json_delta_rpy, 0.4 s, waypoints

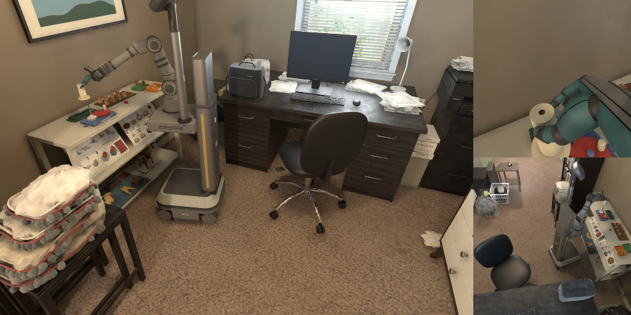R 564 151 1051, 68 41 -61, 52 -85 0, 17, tips 12 18 105, 13 59 105, 6 37 53. Base. Camera -591 1683 1644, 11 -82 -56, -99 -13 0

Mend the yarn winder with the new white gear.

{"arm": {"position": {"x": -2.9, "y": -12.0, "z": -13.4}, "rotation": {"roll": -0.1, "pitch": 0.1, "yaw": -0.4}, "grip": 0.03, "thumb": {"thumb_x": 0.4, "thumb_y": 7.6, "thumb_z": -1.4}, "index": {"index_x": 0.9, "index_y": -7.2, "index_z": -1.1}, "middle": {"middle_x": 0.0, "middle_y": 0.0, "middle_z": 0.7}}, "base": {"forward": 0.0, "left": -0.2, "turn_left": 0.0}}
